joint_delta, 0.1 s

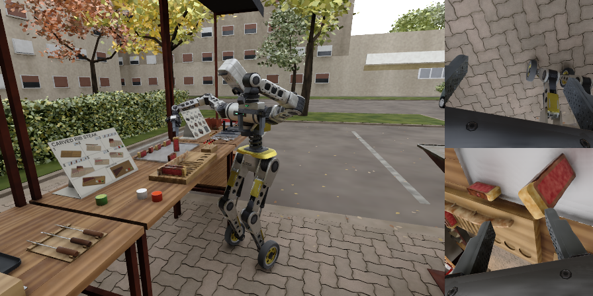R joints 53 114 -72 90 -35 71 13, 291 -525 158, 35 51 -78, -64 -48 -60, 58. L joints 120 58 -97 71 -81 113 -166, 464 419 323, 0 0 -100, 0 -100 0, 110. Torso joints 397. Base. Camera 1239 1118 518, -64 -73 -26, -75 66 -1

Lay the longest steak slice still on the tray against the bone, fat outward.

R532516488538457471353500 B500500500
